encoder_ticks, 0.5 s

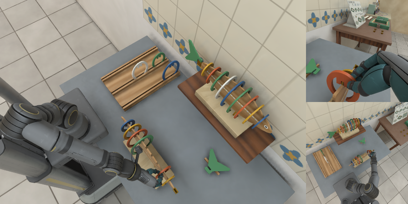R joints -34 -25 -106 127 134 0 -115, 242 -415 219, 59 -1 -81, -1 -100 0, 2, tips 13 31 104, 17 46 105, 3 47 105. Torso joints 584. Base. Camera 152 -506 1145, 25 35 -90, 80 -60 -1
1663,1769,841,3493,3570,2042,744,2,13,31,104,17,46,105,3,47,105,584,0,0,2048

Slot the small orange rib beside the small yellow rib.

1584,1786,748,3498,3571,2085,752,0,13,37,103,18,42,104,3,45,104,584,0,0,2048
